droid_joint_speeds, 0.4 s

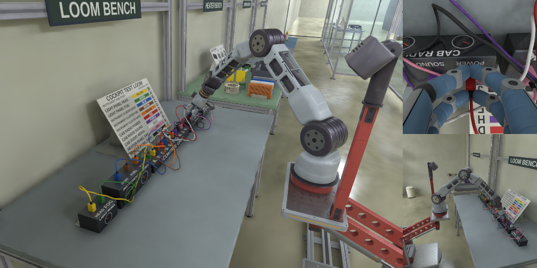R joints 33 43 89 36 27 -151, 926 -336 85, 49 0 -87, 1 100 0, 0, tips 18 -5 147, 18 6 148, -18 10 146, -18 -8 146. Torso joints 415. Base. Camera 421 1015 679, 27 -86 -44, -94 -32 4

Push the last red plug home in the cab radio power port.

[0.00, -0.05, 0.00, -0.05, 0.05, 0.06, 1.00, 0.000, -0.006, 0.001, 0.000, 0.007, 0.002, 0.000, 0.007, 0.003, 0.000, -0.007, 0.003, 0.000, 0.000, 0.000, 0.000]
